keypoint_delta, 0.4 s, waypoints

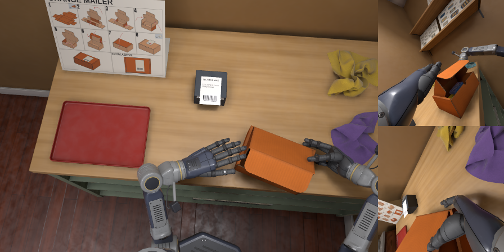R 407 976 272, -97 12 22, 25 67 70, 96, tips 15 -9 123, 24 105 124, 7 106 125, -10 40 66, -21 39 59. L 112 943 206, 68 73 11, -67 67 -32, 30, tips 56 -104 74, 27 -144 97, 4 -154 102, -17 -145 98, -40 -123 85. Base. Camera 1941, 0 94 35, 100 -1 0

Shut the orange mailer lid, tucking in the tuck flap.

R500501496500497500499498500t498501500i500500500m501500501r500500500l500500500 L575526438504495521507484519t500501501i500501501m500501500r500500500l500501500 B500500500
